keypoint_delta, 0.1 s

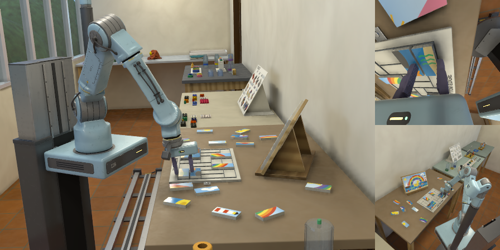R -54 504 1367, 12 99 -1, -99 12 1, 41. Base. Camera 532, -1 25 97, 100 4 0

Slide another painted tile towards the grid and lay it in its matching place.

R499485500505499499496500499 B500500500
